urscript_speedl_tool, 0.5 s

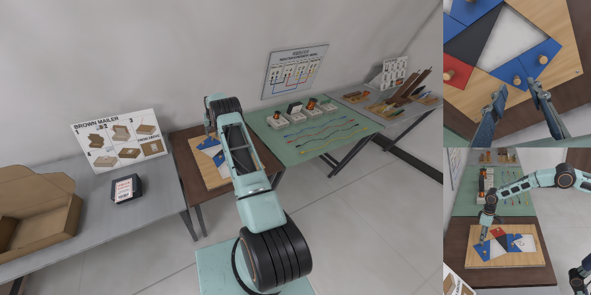R -63 679 771, -3 98 21, -99 0 -15, 45. Base. Camera 752, 0 72 69, 100 0 0

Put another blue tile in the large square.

speedl(in_tool([-0.006, 0.001, 0.013, 0.01, -0.01, 0.00]), a=5)
rq_move(172)
set_base([0.000, 0.000, 0.000])
